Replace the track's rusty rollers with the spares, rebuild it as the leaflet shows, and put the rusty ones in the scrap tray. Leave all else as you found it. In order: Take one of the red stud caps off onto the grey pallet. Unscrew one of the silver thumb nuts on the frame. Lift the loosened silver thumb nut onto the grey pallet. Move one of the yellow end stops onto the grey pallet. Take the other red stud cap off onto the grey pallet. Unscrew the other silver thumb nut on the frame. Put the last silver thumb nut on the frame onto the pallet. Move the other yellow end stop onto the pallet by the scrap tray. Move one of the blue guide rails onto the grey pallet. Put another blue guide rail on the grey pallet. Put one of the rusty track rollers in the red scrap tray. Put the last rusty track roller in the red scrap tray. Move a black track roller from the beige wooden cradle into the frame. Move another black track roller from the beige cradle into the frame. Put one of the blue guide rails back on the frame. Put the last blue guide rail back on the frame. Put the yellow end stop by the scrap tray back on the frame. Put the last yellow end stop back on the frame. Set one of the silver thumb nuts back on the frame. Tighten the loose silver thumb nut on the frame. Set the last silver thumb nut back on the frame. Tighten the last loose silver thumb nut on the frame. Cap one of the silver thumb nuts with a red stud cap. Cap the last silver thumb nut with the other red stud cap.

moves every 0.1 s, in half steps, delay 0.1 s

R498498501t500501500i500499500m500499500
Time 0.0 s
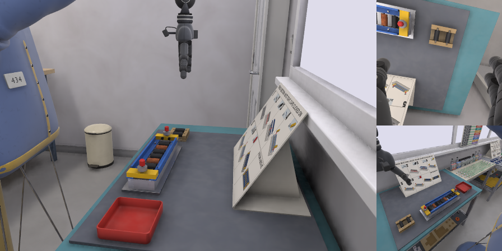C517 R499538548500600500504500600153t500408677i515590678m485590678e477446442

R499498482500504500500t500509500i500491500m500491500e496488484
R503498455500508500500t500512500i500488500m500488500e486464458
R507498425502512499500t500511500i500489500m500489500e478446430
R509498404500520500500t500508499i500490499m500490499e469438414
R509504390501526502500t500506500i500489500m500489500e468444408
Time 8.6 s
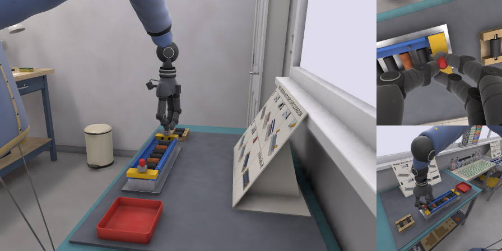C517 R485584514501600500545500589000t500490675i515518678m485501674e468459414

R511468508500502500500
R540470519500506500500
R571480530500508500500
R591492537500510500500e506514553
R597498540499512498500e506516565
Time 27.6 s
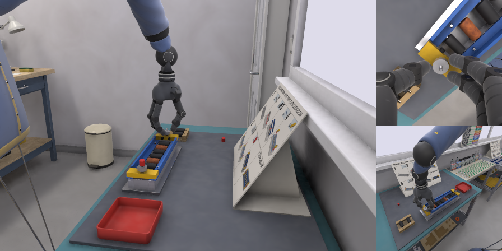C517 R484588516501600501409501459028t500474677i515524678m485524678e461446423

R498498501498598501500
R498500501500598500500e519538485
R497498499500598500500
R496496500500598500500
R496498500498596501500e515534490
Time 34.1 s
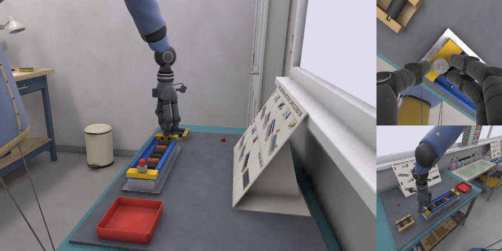C517 R483588517501600500538500408026t500475677i515524678m485524678e452434433

R501498502500602500500t500499500
R498498501500602500500
R499498503500602500500e525538479
R501498502498602501500
R501498502498600501500
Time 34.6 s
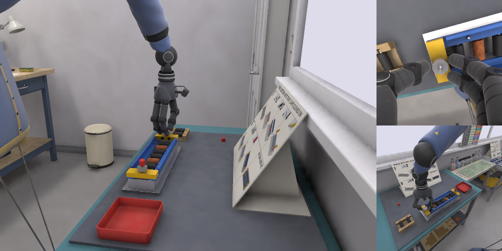C517 R484588516501600501445501417028t500474677i515524678m485524678e459443425

R500500500499598498500e520538482
R499498498499598498500
R497496499500596500500
R497498499500598500500e518534483
R497500499500596500500
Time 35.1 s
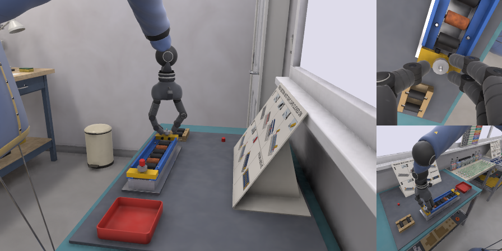C517 R484588516501600501400501496028t500474677i515524678m485524678e465453419

R498498501500596500500
R497500499498592501500e515534490
R497502499498572501500
R496504502500552500500
R496502502500528500500
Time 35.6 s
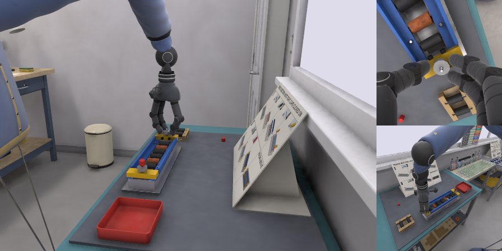C517 R484588515501600500427501569028t500474677i515524678m485524678e468461416

hold
hold
R498500501500496500500t500502500i500497500m500499500
R498500501500486500500t500505500i500494500m500495500
R499500503500454500500e494484510
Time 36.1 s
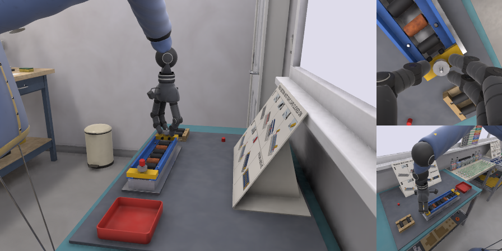C517 R484589515501600500431500573027t500475677i515523678m485524678e469463415

R498498505500422500500t500505500i500494499m500495500
R497496504499406498500t500505500i500499499m500501500
R499496503499402498500t500503499i500497499m500499500e486470517
R497498504500404500500t500507497i500494498m500496498
R497498504500404500500t500510495i500491497m500491497e485470519
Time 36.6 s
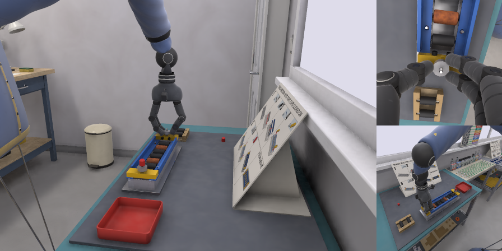C517 R484589516501600500400501504018t500480677i515519678m485521678e466456419

R497498504500402500500t500511495
R496496505500400500500t500511496i500492498m500492498
R496496505500400500500e481468524
R495496503500402500500
R493496504500402500500
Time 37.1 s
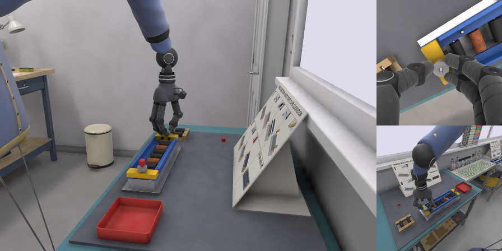C517 R484589516500600499438500421015t500480676i515517678m485519678e461447424

R493496504500400500500e479468525
R494498501500400500500e476466527
R494498501500400500500
R493496499500400500500
R493498499501400502500e478470526
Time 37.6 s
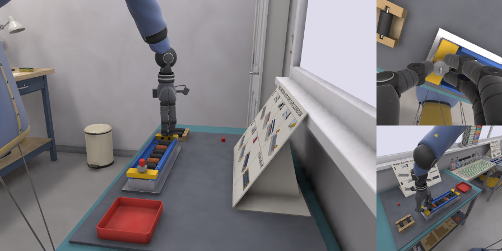C517 R484589517501600499529499404015t500480676i515517678m485518678e454437432

R493498499501402502500
R492498498500400500500
R494496497500400500500
R494494497500402500500e473474533
R496492497500410500500
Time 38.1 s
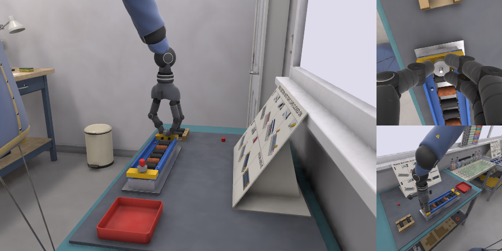C517 R483589516501600500595499468015t500481676i515517678m485519678e447428440

R496494497498448501500
R497496499500484500500
R497498499i500491496
hold
R497492499
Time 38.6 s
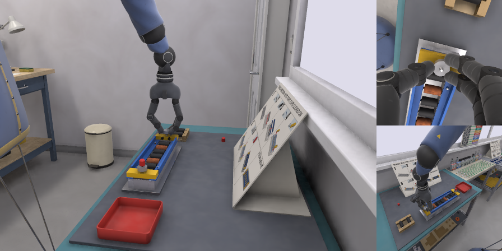C517 R483588516501600500600499502015t500481676i515517678m485519678e443424444

R497474499
R501458502498504501500
R512454509500510500500
R529462523500518500500
R555478543500532500500
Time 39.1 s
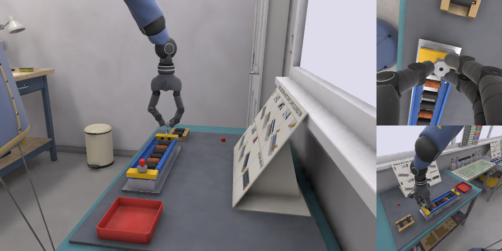C517 R485580517501600500600499497015t500481676i515517678m485519678e440421442

R577492558500546500500
R584500566500556500500e554576528
R584504566500560500500e567596518
R585512563499564498500e568608524
R581522561501564497500e561614537
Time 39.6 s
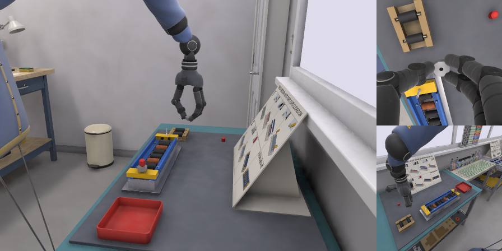C517 R506579533499600500587500451015t500481676i515517678m485519678e451436448

R576540559501564497500e550614550
R565554553499560498500e538610557
R550570541498552496500e538618545
R531578527500542496500e533606532
R516568512500530496500e521576518
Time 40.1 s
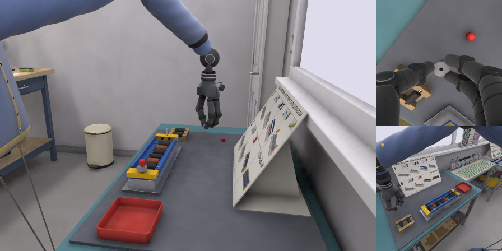C517 R524594547499600500549500413015t500481676i515517678m485519678e463466459

R503546505501518497500
R496528502
R497514499
hold
hold
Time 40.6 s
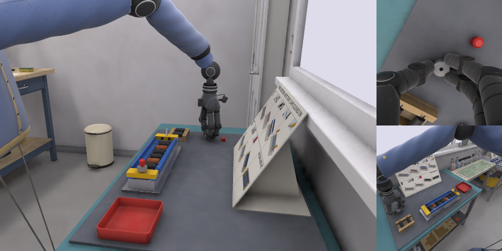C517 R525604548500600500538500408015t500481676i515517678m485519678e467477461

R498498501t500509496i500492497
Rt500504499i500496499m500496499
Rt500499500i500501500m500501500
Rt500499500i500502500m500502500
Rt500498500i500503500m500503500
Rt500497500i500504500m500504500
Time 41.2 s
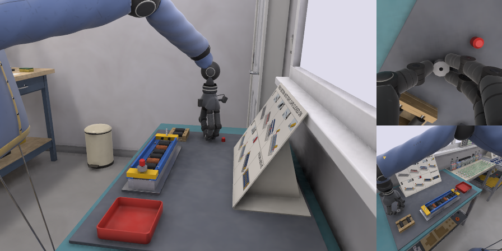C517 R525604548500600500539500408018t500479676i515519678m485521678e467477461

Rt500491500i500510500m500509500
Rt500487500i500513500m500512500
Rt500490500m500511500
R499498498m500509500
Rm500506500
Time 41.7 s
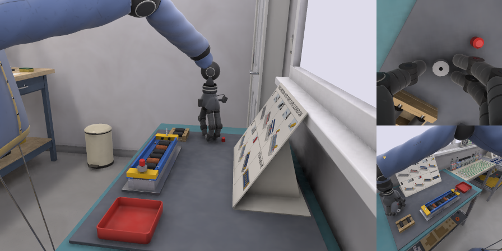C517 R525604548500600500539500408043t500467677i515532678m485532678e467477461

hold
hold
hold
R498478501m500501500
R496456500499502498500m500500501
R486430492499510498500m500497500
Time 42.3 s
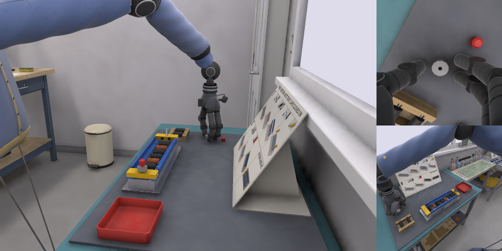C517 R525603548500600500539500408046t500466677i515533678m485537678e466476461

R474418482498516501500
R458422468498522501500m500497500
R442442456500526500500
R430458447501528502500
R424474441499528503500
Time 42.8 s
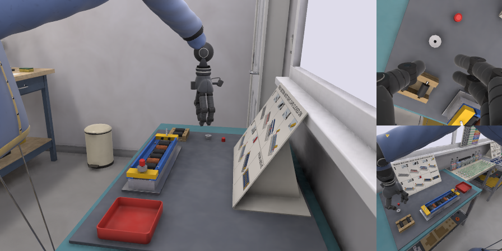C517 R517585541502600500523499403045t500466677i515533678m485534678e465463449

R423486442499528503500
R421492443499530503500
R419496444499528503500
R422498445499524503500
R432500451499520503500e500498445
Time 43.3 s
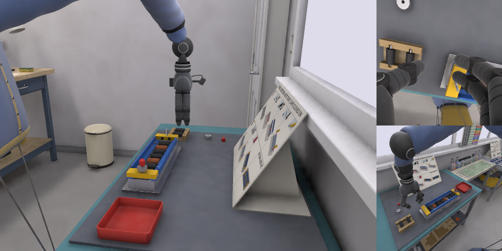C517 R496581525502600500496500400045t500466677i515533678m485533678e467459425

R444500460499516503500e499498460
R461500474498510501500e501502472
R475500484498504501500
R487500493499502503500
hold
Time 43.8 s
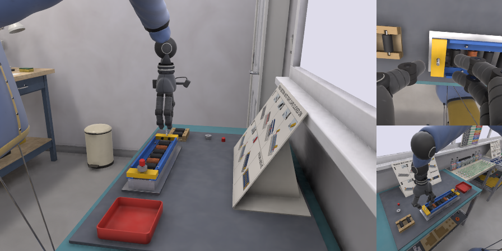C517 R484581515502600500484500401045t500466677i515533678m485533678e467458414

hold
hold
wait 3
R497498504
hold
hold
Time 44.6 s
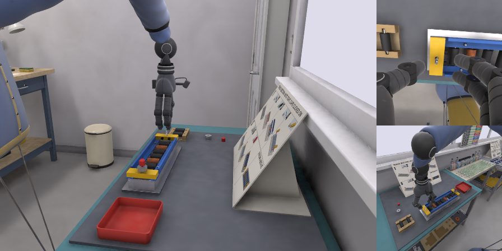C517 R483581515501600500484500401045t500466677i515533678m485533678e467458414

hold
R498520501
R498540501
R499548503
R499540503500500500500
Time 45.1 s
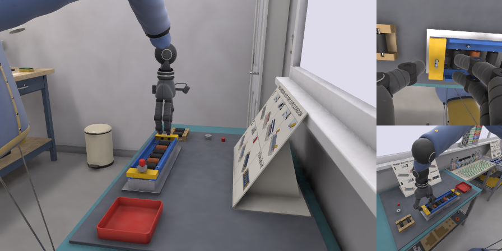C517 R483587515500600500484500401045t500466677i515533678m485533678e468461414

R496530502
R496514502
R496504502
hold
R499500503
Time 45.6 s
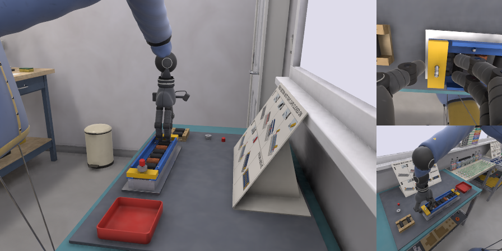C517 R483593515500600500484500401044t500466677i515533678m485532678e470466415

hold
R498500501
Rm500501500
hold
R497500499m500502500
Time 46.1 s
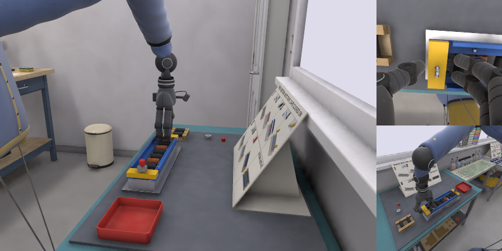C517 R483593515500600500484500401044t500466677i515532678m485532678e470466416

Ri500501501
hold
Ri500502501m500503501
hold
Rt500508500i500493501m500493501
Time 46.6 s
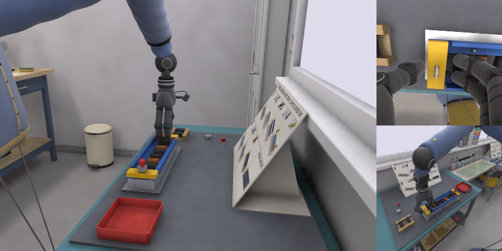C517 R483593515500600500484500401043t500466677i515531678m485532678e470466415

Rt500501500i500499500m500500501
Rt500505499i500496499m500497499
Rt500509498i500493498m500494498
Rt500513496i500490497m500490497
Ri500491498m500491498
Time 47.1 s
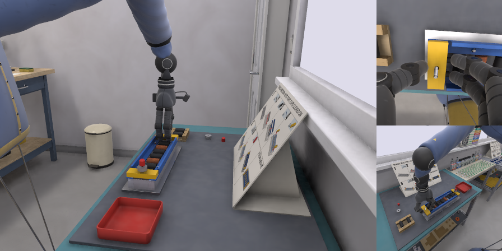C517 R483594515500600500484500401033t500471676i515527678m485527677e470466415

hold
hold
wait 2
R499496503
R499494503
hold
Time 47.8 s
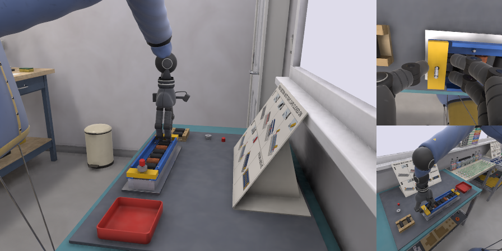C517 R483593515500600500484500401032t500472676i515527678m485527677e470466415

hold
hold
R498474501
R498448501
R499436503
R507442505e485466501
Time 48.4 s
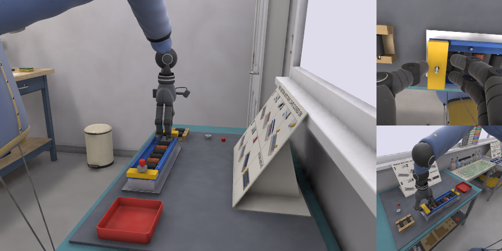C517 R483588515500600500484500401032t500472676i515527678m485527677e469463414

R539458513
R573476522
R594498526
R601512527
R598534524
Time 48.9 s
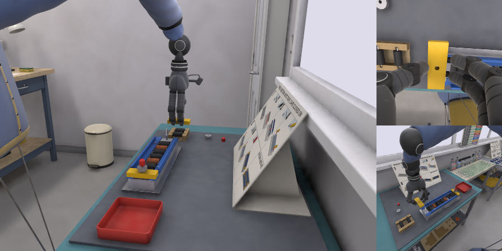C517 R497579519500600500484500401032t500472676i515527678m485527677e467459420

R588552523
R562572518
R539582513e517556536
R519574506
R504554503
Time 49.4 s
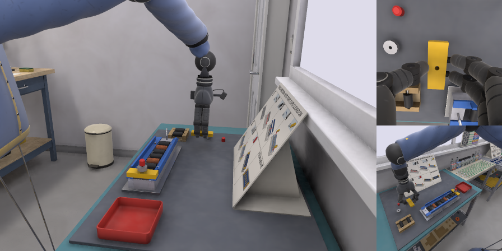C517 R518595524499600499484499401032t500472676i515527678m485527677e471471432

R498532501
R498518501
hold
hold
hold
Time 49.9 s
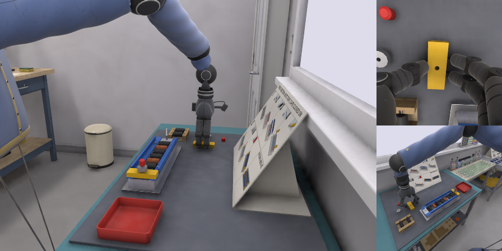C517 R519604524500600500484500401032t500472676i515527678m485527677e473477433

R496498502t500508498i500493498m500494498
Rt500503500i500498500m500498500
Rt500499500i500501500m500501500
Rt500498500i500502500m500502500
Rt500497500i500504500m500503500
Rt500497500m500503500
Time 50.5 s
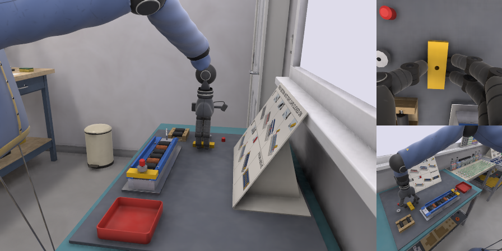C517 R519604524500600500484500401036t500470676i515528678m485529678e473477433

Ri500503500
R498492501500502500500
R498472501500506500500
R496446497500514500500i500501500m500501500
R490420485500536500500t500499500i500501500m500502500
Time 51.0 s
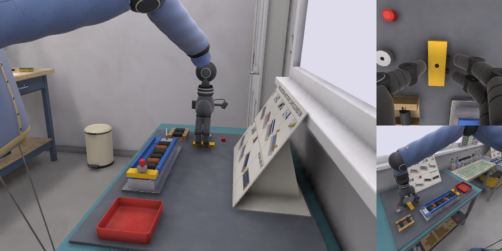C517 R519600524500600500480500402042t500467676i515532678m485531678e473476433

R480408468498560501500
R467418448499576503500t500499500i500501500
R456438428499584503500t500499500e496486413
R453458418498588501500
R450472418499590503500
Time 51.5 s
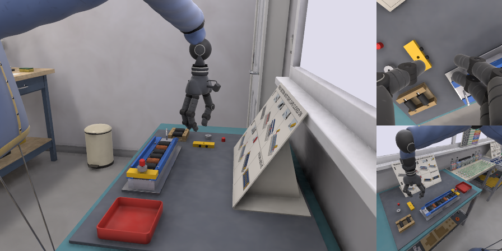C517 R512580510501600501425501434045t500466676i515533678m485533678e471468415

R451486419499590503500
R452494421497590504500e493522413
R452498424497588504500e490520419
R454498427499584503500e482500425
R455500426499584503500e475484429
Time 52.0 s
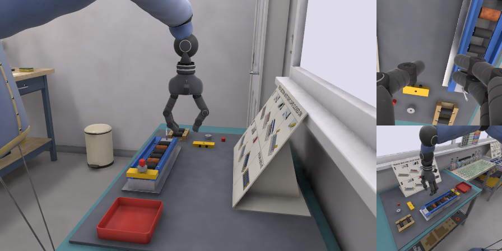C517 R500578488501600501401500512045t500466676i515533678m485533678e469471388

R455498426497584504500e476496427
R454498425497584504500e471490429
R452500421499588503500e463484424
R449496414498592501500e461496412
R446498409498590501500e453486414
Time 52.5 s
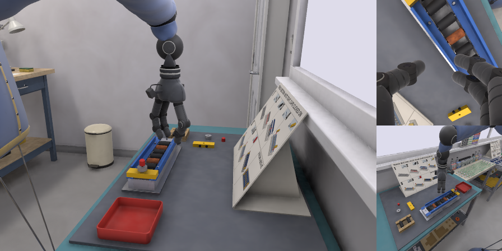C517 R488578466501600501441500581045t500466676i515533678m485533678e461467367

R445498407499588503500e437452423
R450496416499576503500e439462426
R453496426499560503500e448486430
R464500442499542503500e455480452
R477498462498526501500e469478472
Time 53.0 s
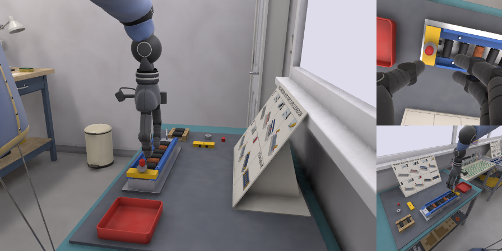C517 R475578443500600501508499600045t500466676i515533678m485533678e446460345

R488496482498514501500e484494484
hold
hold
R499500503t500501500i500499500
R498512501t500509500i500491500m500491500
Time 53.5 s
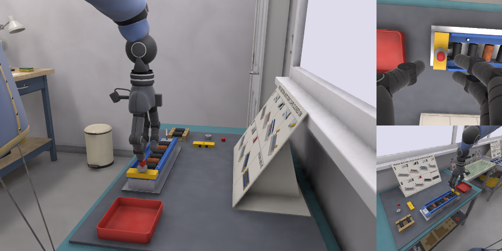C517 R473578439500600500517500599045t500466676i515533678m485533678e442456342

R498526501t500502500i500499500m500499500
R498530501t500505499i500496499m500496499
R498526501t500505500i500495500m500495500
R498516501t500504500i500496500m500496500
R496508502t500504501i500496501m500497501
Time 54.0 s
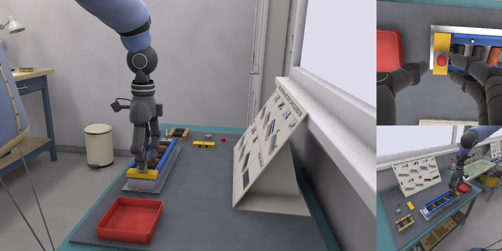C517 R473585439500600500517500599031t500473676i515526678m485527678e444461342

R496502502t500501500i500500501m500500501
Rt500505499i500496499m500496499
R499498503t500501500i500497500m500497500
Rt500504499i500496499m500497499
Rt500499500i500499500m500499500
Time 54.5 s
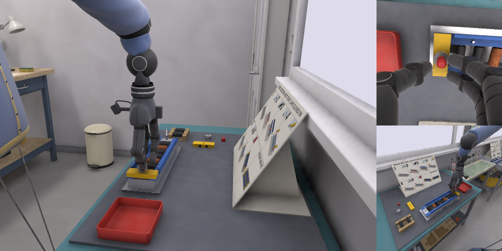C517 R473586439500600500516500599023t500477676i515522678m485523678e445461342

hold
Rt500503500i500496500m500496500
hold
Ri500496500m500496500
Rt500503500i500501500m500496500
Rt500503501i500501500m500496501
